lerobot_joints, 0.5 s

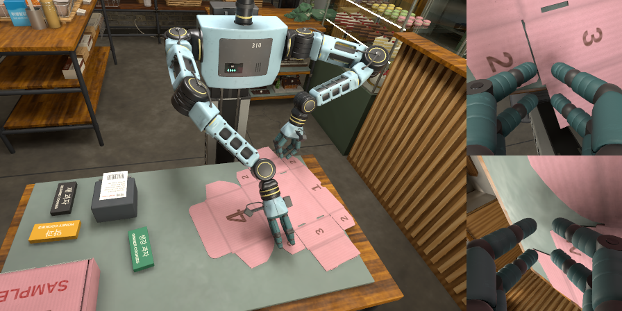R joints 83 3 -120 53 -129 31 94, 695 7 51, 70 20 -68, -71 19 -68, 13, tips 19 -15 131, 19 15 131, -19 14 131, -19 -15 131. L joints 90 64 -124 141 -127 54 -5, 318 144 46, 17 -25 -95, -4 -97 25, 13, tips 19 14 131, 19 -15 131, -19 -14 131, -19 15 131. Torso joints 722. Base. Camera 1073 -290 776, -71 21 -67, 22 97 7
{"right_j1.pos": 82.9, "right_j2.pos": 2.7, "right_j3.pos": -119.9, "right_j4.pos": 53.4, "right_j5.pos": -129.3, "right_j6.pos": 30.7, "right_j7.pos": 94.4, "right_grip.pos": 12, "right_thumb_x.pos": 18.6, "right_thumb_y.pos": -14.5, "right_thumb_z.pos": 130.7, "right_index_x.pos": 18.6, "right_index_y.pos": 15.0, "right_index_z.pos": 130.8, "right_middle_x.pos": -18.6, "right_middle_y.pos": 14.3, "right_middle_z.pos": 131.0, "right_ring_x.pos": -18.6, "right_ring_y.pos": -14.5, "right_ring_z.pos": 131.1, "left_j1.pos": 90.5, "left_j2.pos": 64.0, "left_j3.pos": -123.7, "left_j4.pos": 140.8, "left_j5.pos": -126.6, "left_j6.pos": 53.8, "left_j7.pos": -4.6, "left_grip.pos": 11, "left_thumb_x.pos": 18.6, "left_thumb_y.pos": 14.2, "left_thumb_z.pos": 131.0, "left_index_x.pos": 18.6, "left_index_y.pos": -14.6, "left_index_z.pos": 131.1, "left_middle_x.pos": -18.6, "left_middle_y.pos": -14.2, "left_middle_z.pos": 130.8, "left_ring_x.pos": -18.6, "left_ring_y.pos": 15.0, "left_ring_z.pos": 131.5, "t1.pos": 721.6, "forward.pos": 0.0, "left.pos": 0.0, "turn_left.pos": 0.0}

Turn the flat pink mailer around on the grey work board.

{"right_j1.pos": 83.0, "right_j2.pos": 3.1, "right_j3.pos": -118.9, "right_j4.pos": 52.8, "right_j5.pos": -113.3, "right_j6.pos": 33.8, "right_j7.pos": 78.1, "right_grip.pos": 12, "right_thumb_x.pos": 18.6, "right_thumb_y.pos": -14.7, "right_thumb_z.pos": 130.8, "right_index_x.pos": 18.6, "right_index_y.pos": 15.2, "right_index_z.pos": 131.4, "right_middle_x.pos": -18.6, "right_middle_y.pos": 14.7, "right_middle_z.pos": 131.1, "right_ring_x.pos": -18.6, "right_ring_y.pos": -14.8, "right_ring_z.pos": 131.2, "left_j1.pos": 88.8, "left_j2.pos": 60.9, "left_j3.pos": -123.3, "left_j4.pos": 137.4, "left_j5.pos": -126.0, "left_j6.pos": 54.1, "left_j7.pos": -4.4, "left_grip.pos": 11, "left_thumb_x.pos": 18.6, "left_thumb_y.pos": 14.4, "left_thumb_z.pos": 131.0, "left_index_x.pos": 18.6, "left_index_y.pos": -14.5, "left_index_z.pos": 131.4, "left_middle_x.pos": -18.6, "left_middle_y.pos": -13.7, "left_middle_z.pos": 131.0, "left_ring_x.pos": -18.6, "left_ring_y.pos": 14.6, "left_ring_z.pos": 131.4, "t1.pos": 721.6, "forward.pos": 0.0, "left.pos": 0.0, "turn_left.pos": 0.0}
